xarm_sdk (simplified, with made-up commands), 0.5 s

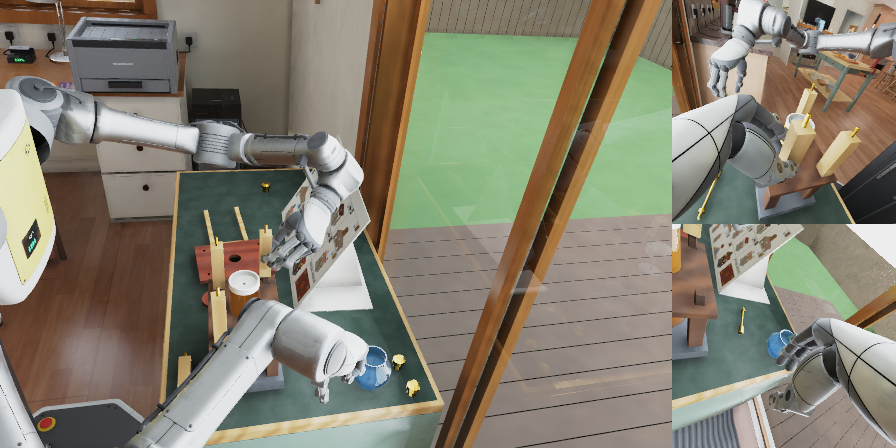R 623 -298 152, 0 0 -100, 70 71 0, 40, tips 14 22 134, 25 78 136, 7 78 135, -11 44 71. L 545 -21 219, -75 0 -67, 0 100 0, 18, tips 16 -32 134, 25 -66 135, 7 -67 135, -11 -46 60. Base. Camera 452 -827 866, 22 79 -57, 97 -21 9
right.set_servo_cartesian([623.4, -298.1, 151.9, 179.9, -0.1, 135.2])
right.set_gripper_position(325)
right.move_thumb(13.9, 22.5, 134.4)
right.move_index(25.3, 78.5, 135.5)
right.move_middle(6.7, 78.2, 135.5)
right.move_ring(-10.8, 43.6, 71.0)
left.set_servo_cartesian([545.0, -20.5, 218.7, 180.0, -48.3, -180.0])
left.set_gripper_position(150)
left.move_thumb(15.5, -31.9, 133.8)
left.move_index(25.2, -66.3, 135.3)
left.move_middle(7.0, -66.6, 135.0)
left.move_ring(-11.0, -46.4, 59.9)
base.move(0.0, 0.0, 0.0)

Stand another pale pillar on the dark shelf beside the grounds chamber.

right.set_servo_cartesian([623.4, -298.1, 152.0, 180.0, 0.0, 135.2])
right.set_gripper_position(329)
right.move_thumb(14.0, 22.5, 134.4)
right.move_index(25.3, 78.6, 134.8)
right.move_middle(6.6, 78.4, 135.5)
right.move_ring(-11.3, 43.6, 70.4)
left.set_servo_cartesian([545.7, -19.0, 216.5, 179.9, -47.8, -179.2])
left.set_gripper_position(23)
left.move_thumb(16.6, -56.5, 125.8)
left.move_index(23.5, -55.1, 131.3)
left.move_middle(6.1, -54.2, 129.5)
left.move_ring(-11.0, -46.5, 59.8)
